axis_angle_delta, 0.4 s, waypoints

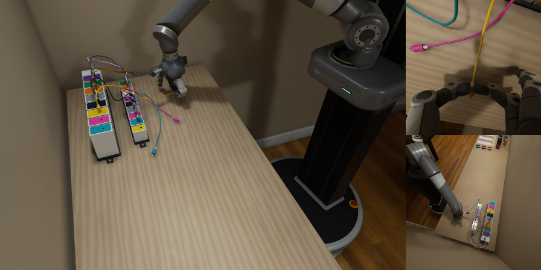R 508 -434 41, -7 -1 -100, 3 -100 0, 5, tips 0 -17 157, 30 100 174, 0 11 159, -30 99 174. Base. Camera 929 532 813, -35 -62 -70, -87 50 0

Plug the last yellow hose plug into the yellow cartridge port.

position: 0.5 0.5 4.7; rotation: -0.40 -0.79 -0.47 10.8; gripper: 0.0; thumb: 0.0 2.0 -1.3; index: 0.0 -0.4 0.2; middle: 0.0 -3.1 -2.4; ring: 0.0 -0.5 0.2
base: 0.0 0.0 0.0
